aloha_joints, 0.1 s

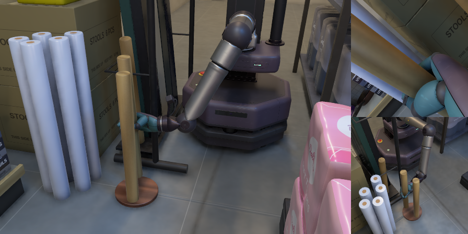R joints -1 84 -26 77 90 -57 69, 593 -366 281, 72 -69 -11, -69 -72 -2, 0, tips 14 36 120, 22 52 123, 5 45 120, -12 50 119, -28 67 109. Torso joints 140. Camera 1540 86 873, -85 -22 -47, -25 97 0
[-0.019, 1.473, -0.454, 1.339, 1.568, -0.990, 1.210, 0.00, 0.014, 0.036, 0.120, 0.022, 0.052, 0.123, 0.005, 0.045, 0.120, -0.012, 0.050, 0.119, -0.028, 0.067, 0.109, 0.140]

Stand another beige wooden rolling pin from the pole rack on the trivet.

[0.029, 1.524, -0.453, 1.217, 1.578, -0.990, 1.176, 0.00, 0.019, 0.062, 0.109, 0.019, 0.037, 0.116, 0.005, 0.045, 0.120, -0.012, 0.049, 0.119, -0.027, 0.066, 0.109, 0.140]
